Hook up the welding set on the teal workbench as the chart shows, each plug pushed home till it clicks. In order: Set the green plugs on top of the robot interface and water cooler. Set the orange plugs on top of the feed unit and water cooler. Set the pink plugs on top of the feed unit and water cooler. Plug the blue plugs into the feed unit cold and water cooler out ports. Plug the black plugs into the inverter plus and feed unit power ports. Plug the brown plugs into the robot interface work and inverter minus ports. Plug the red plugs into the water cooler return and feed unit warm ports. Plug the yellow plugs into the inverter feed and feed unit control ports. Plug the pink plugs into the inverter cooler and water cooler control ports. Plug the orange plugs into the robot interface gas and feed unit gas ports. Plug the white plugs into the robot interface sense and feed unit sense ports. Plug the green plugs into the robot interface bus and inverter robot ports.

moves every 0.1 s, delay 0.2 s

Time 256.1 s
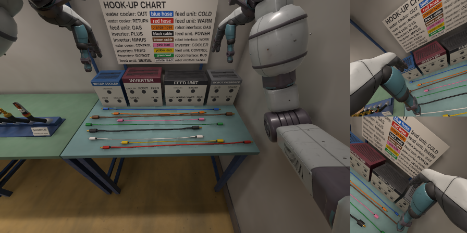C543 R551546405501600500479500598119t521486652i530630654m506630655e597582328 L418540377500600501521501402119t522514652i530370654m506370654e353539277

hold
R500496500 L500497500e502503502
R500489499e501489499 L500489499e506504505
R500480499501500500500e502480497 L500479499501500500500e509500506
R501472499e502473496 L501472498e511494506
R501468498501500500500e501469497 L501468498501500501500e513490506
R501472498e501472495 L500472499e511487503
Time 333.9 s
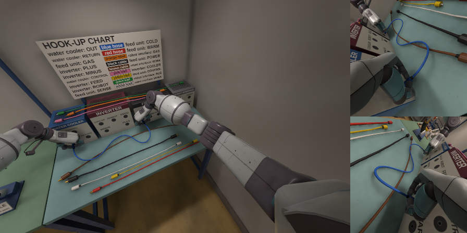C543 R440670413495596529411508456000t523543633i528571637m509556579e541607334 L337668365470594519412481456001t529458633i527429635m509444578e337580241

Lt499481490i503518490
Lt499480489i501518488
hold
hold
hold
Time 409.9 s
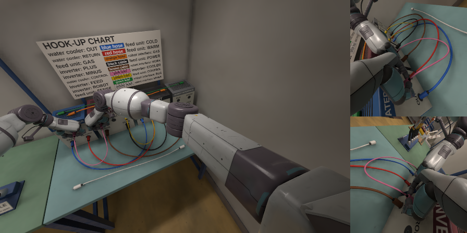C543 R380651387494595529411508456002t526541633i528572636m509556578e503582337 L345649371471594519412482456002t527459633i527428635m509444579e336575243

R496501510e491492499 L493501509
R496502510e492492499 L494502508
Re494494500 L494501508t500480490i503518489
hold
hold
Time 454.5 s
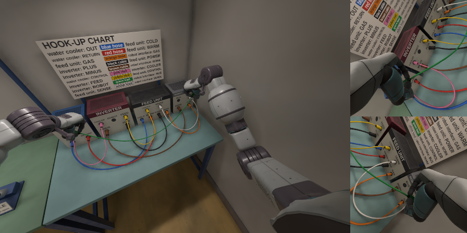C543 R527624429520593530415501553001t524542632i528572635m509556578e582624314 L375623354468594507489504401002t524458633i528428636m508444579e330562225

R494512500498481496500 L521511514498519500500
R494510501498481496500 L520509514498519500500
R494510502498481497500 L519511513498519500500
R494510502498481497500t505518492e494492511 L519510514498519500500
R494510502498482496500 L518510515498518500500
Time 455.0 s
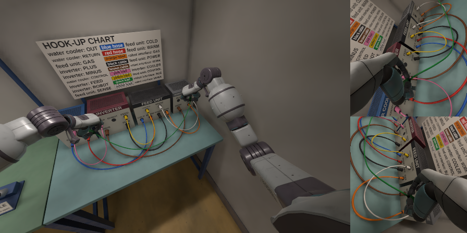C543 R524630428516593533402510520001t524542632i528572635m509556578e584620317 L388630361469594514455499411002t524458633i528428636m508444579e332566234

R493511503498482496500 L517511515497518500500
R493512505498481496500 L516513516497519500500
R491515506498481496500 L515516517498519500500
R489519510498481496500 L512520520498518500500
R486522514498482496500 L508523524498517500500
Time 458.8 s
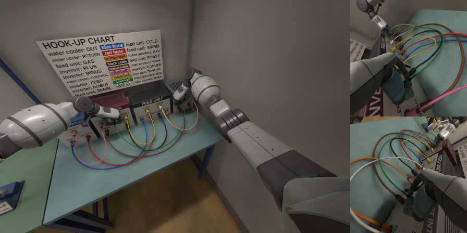C543 R509651449506593535412522457002t526541633i528572635m509556578e558596340 L397649395480595523411492455002t525459633i528428636m508444579e348578269

R496501508 L496500507
R496500509 L496501508
R496500509 L495502509
R496501509 L495502509
R497501508 L495502508
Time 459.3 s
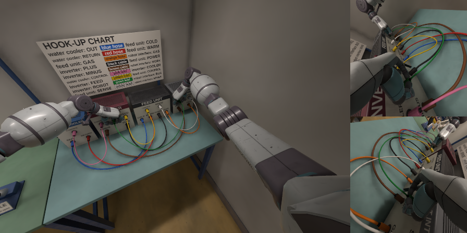C543 R507651451506594535413522457002t527542632i528572635m509556578e555593343 L397649397480595523411492456002t527459634i528428635m508444579e349578271

Rt499519490
hold
hold
R498501506t499510496i501489495 L496502505t500490496i501511494
R498501504t501500500i500499500 L497502503t499500500i500501500
R498501502t500499500i500501500 Lt500501500i500499500
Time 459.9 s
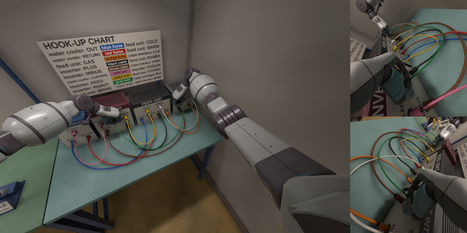C543 R507651452506593535413522457002t528542632i528572635m509556578e554592343 L396649398480595523411492456002t527459634i528428635m508444579e349578272

R499502501 L498502501
R500502500t499499500i500501500 Lt500501500i500499500
R500500499i500501500 Lt500501500i500499500
R500499500t500495501i500505500m500500501 L500500500t500505500i500495500m500500501
R500497500t498493500i499508499m500499506 L500497500t499508501i499491499m500500503
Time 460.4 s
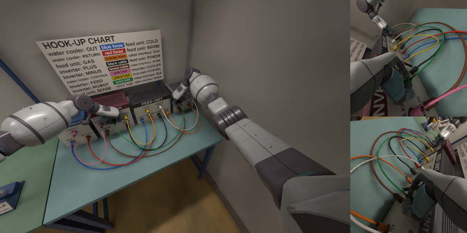C543 R507651451506593535413522457004t528540632i528574636m509556578e555593342 L396649398480595524411492455004t527460634i528426636m508444579e349578271

R501491498t497494500i499506499m500500507 L500492498t498505499i498493499m500502510
R503486495t497499500i499502500m500500507 L502487495t498500500i498498500m500501510
R505481491t499498500i499503500m500500507 L503481490t499501499i499498500m500500508e492489493
R506478487t499497500i499504500m500499506 L504477485t499503500i499497500m500499505e489486489
R509475483500504500500t499494500i498507500m500499505 L503473479500497500500t499507501i499494500m500500503
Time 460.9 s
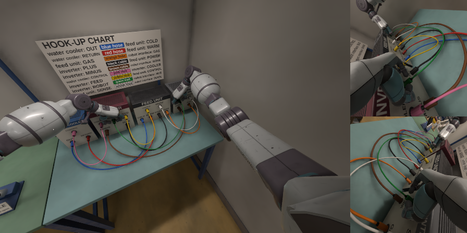C543 R508648449506593535412522457015t525533633i527581635m509555586e558594341 L397646396480595523411492455014t525466633i526418635m508446588e348577269

R511473480500508500500t499498500i499502500 L504473474500493500500t500502500i500498500
R511476477500510501500t500496500i500503500 L503476472500489500500t500503500i500497500
R511479477499513501500t500494503i500506500 L504479472500487500500t500505500i499495500
R511484478499514500500t497491509i498509506 L504482473499486500500t498509506i498491505
R510486480499514500500t496490513i497508510 L504485474499486500500t497510512i497490510
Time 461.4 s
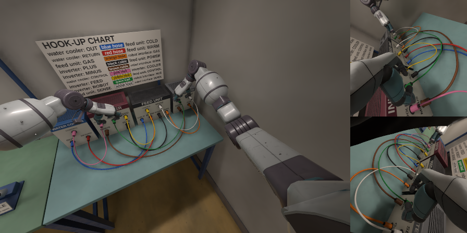C543 R512635440509593535409522466021t524528633i525587635m509554593e569602335 L398633385477595522416492447021t524471633i525413635m508446593e341570260

R511489479499514500500t498491514i497510515 L504487474500486500500t497510515i497492513
R511489478500514501500t502490511i499509513 L505489474500486500500t499509512i498491513
R512490477500514500500t502491506i500505507 L507490472500486500500t502509507i500494508
R512492476499514500500t502495502i500505502 L508492471500486500500t502505503i500494504e494493485
R512495476499512500500 L508494474500488500500t501502501
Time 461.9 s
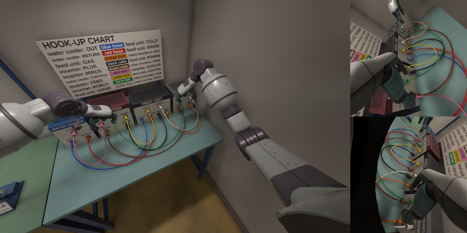C543 R519627428518593531403522491046t522513651i522604652m509554593e580611326 L400625370473595515433492426044t521486650i521398651m508446593e336566248

R511497478500510500500t501499500 L508496477499490500500t500502500
R508498483500508500500t498499500 L508499481499492500500t499502500
R506499488499505500500 L506499487500495500500t498501500
R503500493499502500500 L503499493t499500500
hold
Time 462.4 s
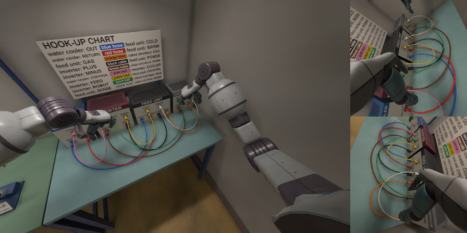C543 R525624416524593527403521512053t523507653i522609654m509554593e588617318 L405622356470595509450492414053t523492653i521392655m508446593e333564242

L500500500499500500500
R500500501
L500500501
hold
L500500500
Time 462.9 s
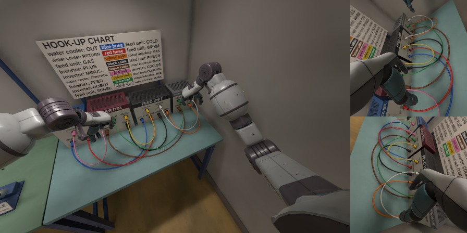C543 R526624414525593526403522514053t522507653i522609654m509554593e589618317 L406622354470595508451492413053t522493653i521392655m508446593e333564241

R500499500
hold
hold
hold
hold
hold
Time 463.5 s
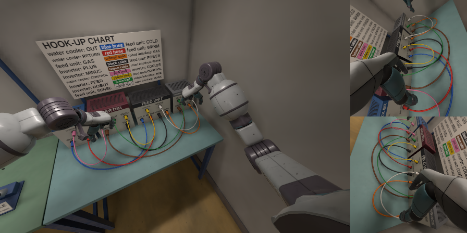C543 R526624414525593526403522514053t522507653i522609654m509554593e589617317 L406622354470595508451492413053t522493653i521392655m508446593e333564241

hold
hold
hold
hold
hold
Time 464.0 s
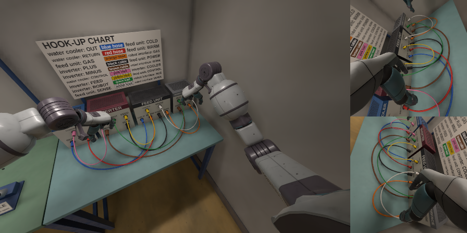C543 R526624414525593526403522514053t522507653i522609654m509554593e589617317 L406622354470595508451492413053t522493653i521392655m508446593e333564241

done
